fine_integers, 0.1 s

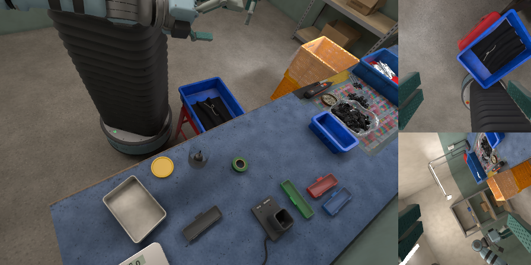R 474 -266 459, 83 52 -19, -37 28 -88, 120. L 552 212 259, 0 0 -100, 0 -100 0, 120. Camera 494 -743 704, -2 53 -85, 96 23 13
47362,-26574,45939,-13195,11904,-4082,11994,55228,21191,25937,31411,2,-20,11997

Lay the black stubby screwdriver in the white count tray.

51194,-36650,46612,-3883,15946,-1425,11999,55212,21208,25960,31416,2,-9,12000
